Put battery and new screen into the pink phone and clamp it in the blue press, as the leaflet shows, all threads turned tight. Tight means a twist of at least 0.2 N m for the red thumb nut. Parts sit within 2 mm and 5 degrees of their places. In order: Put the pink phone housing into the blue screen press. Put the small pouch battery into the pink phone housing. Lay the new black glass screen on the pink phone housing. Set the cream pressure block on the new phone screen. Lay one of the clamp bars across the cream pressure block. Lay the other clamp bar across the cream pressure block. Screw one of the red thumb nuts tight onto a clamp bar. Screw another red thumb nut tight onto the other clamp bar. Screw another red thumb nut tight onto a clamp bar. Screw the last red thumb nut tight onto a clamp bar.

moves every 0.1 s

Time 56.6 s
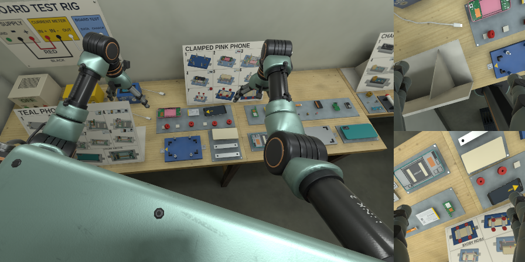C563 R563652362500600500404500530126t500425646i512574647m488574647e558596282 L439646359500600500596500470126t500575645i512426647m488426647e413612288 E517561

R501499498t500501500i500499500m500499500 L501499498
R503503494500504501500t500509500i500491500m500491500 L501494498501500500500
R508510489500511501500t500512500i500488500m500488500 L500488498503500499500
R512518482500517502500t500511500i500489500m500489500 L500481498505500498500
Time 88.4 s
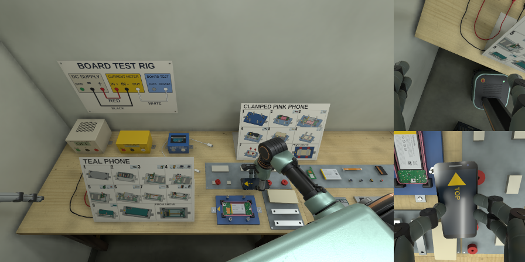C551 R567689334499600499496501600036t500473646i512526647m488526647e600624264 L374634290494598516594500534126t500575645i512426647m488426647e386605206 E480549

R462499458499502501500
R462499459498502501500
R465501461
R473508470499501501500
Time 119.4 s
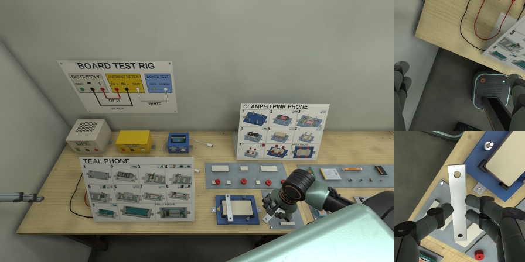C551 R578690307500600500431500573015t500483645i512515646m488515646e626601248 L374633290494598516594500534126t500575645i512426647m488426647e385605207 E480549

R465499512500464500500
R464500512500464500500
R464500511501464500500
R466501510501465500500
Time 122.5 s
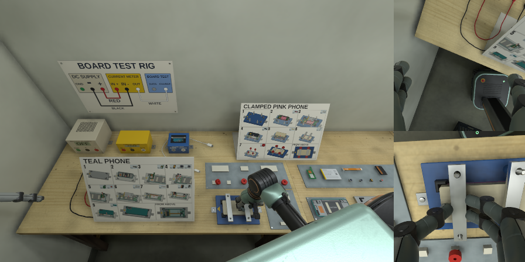C551 R558700314499600500400499499016t500483645i512516646m488515646e590629242 L374634290494598516594500534126t500575645i512426647m488426647e386605207 E480549

Rt500498500i500502500m500502500
Rt500497500i500503500m500503500
Rt500497500i500503500m500503500
hold
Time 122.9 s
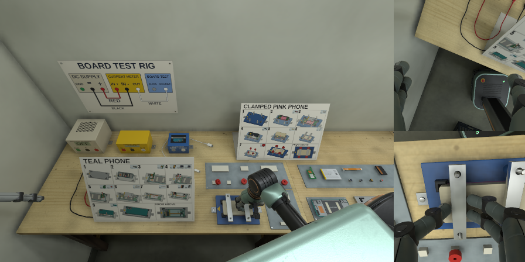C551 R558700314499600500400499499021t500480645i512519646m488518646e590629242 L374634290494598516594500534126t500575645i512426647m488426647e386605207 E480549

Rt500498500m500502500
Rt500498500m500502500
Rt500498500i500501500m500502500
Rt500498500m500501500
hold
Ri500501500
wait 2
R501489499t500497500i500504500m500504500
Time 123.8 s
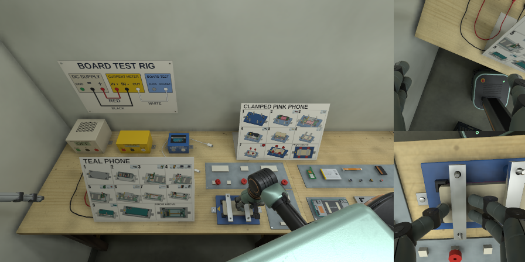C551 R558699314499600500400499499025t500478645i512520646m488520646e590629242 L374634290494598516594500534126t500575645i512426647m488426647e386605207 E480549

R501478501t500496500i500505500m500505500
R502473509t500498500i500503500m500504500
R503475519
R505483535
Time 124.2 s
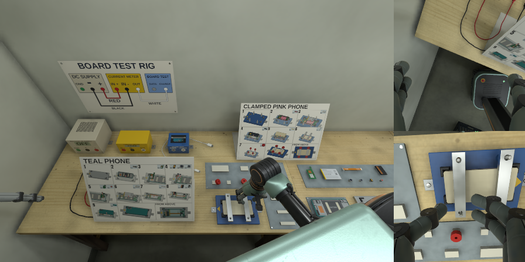C551 R558689320499600501400499499032t500475645i512523646m488524646e594628247 L374634290494598516594500534126t500575645i512426647m488426647e386605207 E480549

R507494548
R508500555
R507502552
R506511539
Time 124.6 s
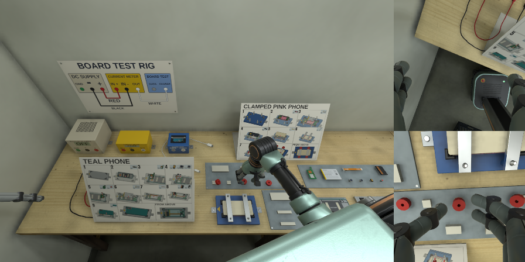C551 R561690341499600500400499499032t500475645i512523646m488524646e591628264 L375634290494598516594500534126t500575645i512426647m488426647e386605206 E480549

R504519524m500499500
R502517510
R501509502
R500503499
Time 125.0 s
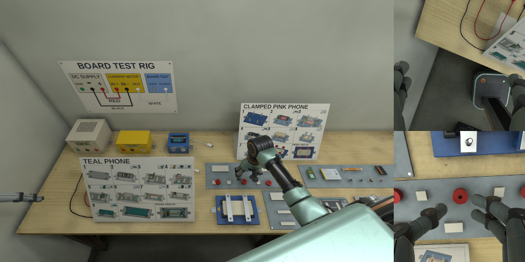C551 R562696345499600500400499499031t500475645i512523646m488523646e587629270 L375634290494598516594500534126t500575645i512426647m488426647e386605206 E480549

hold
hold
hold
R501507499
R501514498
